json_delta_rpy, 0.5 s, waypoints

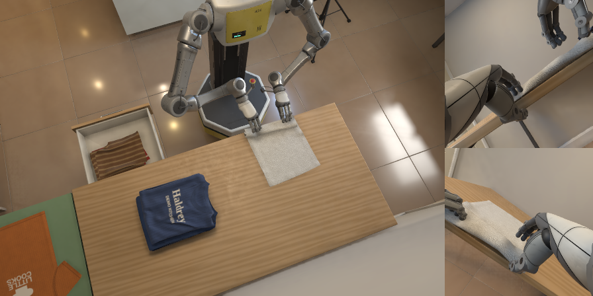R 486 -72 856, 38 9 -92, 92 9 39, 59, tips 12 13 134, 25 89 135, 7 89 135, -12 89 131. L 485 105 800, 78 -8 -62, -62 9 -78, 41, tips 14 -22 134, 25 -79 135, 6 -80 135, -11 -80 132. Base. Camera 1081 -469 2459, -31 11 -94, 33 94 0

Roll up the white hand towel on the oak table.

{"right": {"position": {"x": -8.7, "y": 1.2, "z": -24.1}, "rotation": {"roll": -0.1, "pitch": -16.9, "yaw": 0.0}, "grip": 0.58, "thumb": {"thumb_x": 0.3, "thumb_y": -0.3, "thumb_z": 0.0}, "index": {"index_x": 0.0, "index_y": -0.3, "index_z": 0.0}, "middle": {"middle_x": 0.0, "middle_y": 0.1, "middle_z": 0.0}, "ring": {"ring_x": 0.0, "ring_y": 0.2, "ring_z": 0.0}}, "left": {"position": {"x": -0.2, "y": -0.1, "z": 0.0}, "thumb": {"thumb_x": 0.2, "thumb_y": 0.2, "thumb_z": -0.1}, "index": {"index_x": 0.0, "index_y": 0.6, "index_z": -0.1}, "middle": {"middle_x": 0.0, "middle_y": 0.3, "middle_z": 0.5}, "ring": {"ring_x": 0.0, "ring_y": -0.2, "ring_z": 0.0}}, "base": {"forward": 0.1, "left": -0.1, "turn_left": 0.0}}
